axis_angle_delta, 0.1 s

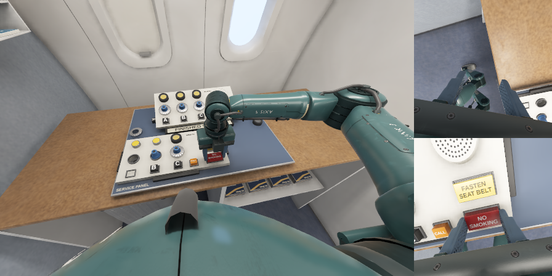R 396 -74 62, 0 -1 -100, 7 -100 1, 55. L 238 438 197, 0 0 -100, 92 -40 0, 60. Base. Head -7 47. Camera 106 -10 470, 68 -9 -73, -13 -99 0

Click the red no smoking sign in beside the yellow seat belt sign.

right position: 0.0 0.0 -1.5; rotation: 0.98 -0.20 -0.10 0.2; gripper: 4.5
left position: 0.1 0.0 0.0; rotation: -0.05 1.00 0.01 0.1
base: 0.0 0.0 0.0
